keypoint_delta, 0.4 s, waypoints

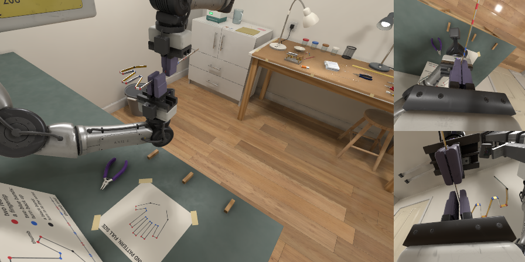R -76 265 500, 0 -100 -1, -90 0 44, 7. L -49 262 556, 0 100 0, 90 0 -44, 0. Camera 632, 6 65 76, 100 -9 0

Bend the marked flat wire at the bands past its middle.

R488501476504500497496500501 L500500500496500502504500498
